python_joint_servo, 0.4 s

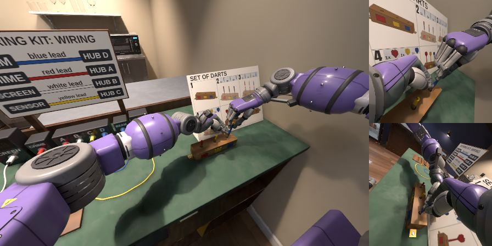R joints 140 85 -117 89 140 -70 -79, 443 -373 111, 7 19 -98, 31 93 20, 1, tips 14 36 125, 17 58 126, 6 44 66, -10 41 58. L joints 103 -11 -93 62 94 -22 48, 454 -359 77, -46 -67 -58, -83 56 0, 0, tips 12 -44 124, 17 -51 125, 6 -44 67, -10 -41 60. Torso joints 415. Base. Head -24 38. Camera 171 -34 428, 72 -32 -62, -41 -91 0
right.servo_j([2.437, 1.479, -2.046, 1.550, 2.441, -1.225, -1.381])
right.gripper.move(0.001)
right.move_thumb(0.014, 0.036, 0.125)
right.move_index(0.017, 0.058, 0.126)
right.move_middle(0.006, 0.044, 0.066)
right.move_ring(-0.010, 0.041, 0.058)
left.servo_j([1.792, -0.193, -1.624, 1.090, 1.635, -0.383, 0.838])
left.gripper.move(0.000)
left.move_thumb(0.012, -0.044, 0.124)
left.move_index(0.017, -0.051, 0.125)
left.move_middle(0.006, -0.044, 0.067)
left.move_ring(-0.010, -0.041, 0.060)
torso.move(0.415)
base.move(0.000, 0.000, 0.000)
head.move(-0.424, 0.665)

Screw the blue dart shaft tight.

right.servo_j([2.436, 1.479, -2.047, 1.547, 2.443, -1.226, -1.384])
right.gripper.move(0.000)
right.move_thumb(0.005, 0.041, 0.124)
right.move_index(0.025, 0.053, 0.125)
right.move_middle(0.006, 0.044, 0.069)
right.move_ring(-0.010, 0.041, 0.061)
left.servo_j([1.789, -0.203, -1.627, 1.081, 1.633, -0.379, 0.841])
left.move_thumb(0.015, -0.050, 0.123)
left.move_index(0.017, -0.048, 0.124)
head.move(-0.422, 0.664)
